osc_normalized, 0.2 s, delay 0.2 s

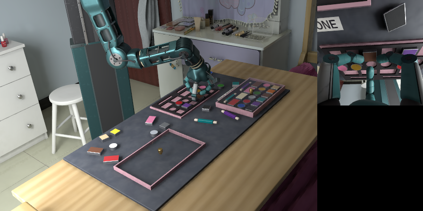R 191 354 29, -18 -9 -98, 2 -100 9, 27, tips 0 -25 136, 22 13 137, -13 7 132. Base. Camera 1492 -46 730, -87 16 -47, 23 97 -10

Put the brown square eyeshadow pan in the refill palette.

[0.000, 0.000, -0.006, 0.000, 0.000, 0.000, 0.62, 0.000, -0.031, 0.013, 0.031, 0.031, 0.016, 0.000, 0.000, 0.000, 0.000, 0.000, 0.000]
